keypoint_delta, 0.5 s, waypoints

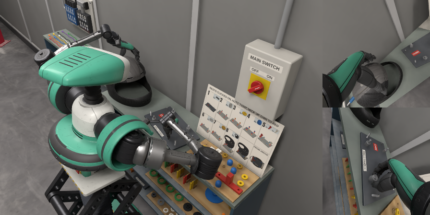R 37 1042 1087, 10 99 0, 6 0 100, 14, tips 15 32 125, 24 63 126, 6 60 125, -10 41 60, -21 41 54. L -185 784 1400, -1 100 0, -86 -1 -51, 96, tips 15 12 123, 21 -106 124, 4 -106 125, -13 -107 122, -28 -104 102. Base. Camera 1095, 0 62 78, 100 0 0

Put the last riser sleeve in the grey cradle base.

R499516500501500514500500485t501505499i499496499m500499500r500500500l500500499 L500500500 B500500500
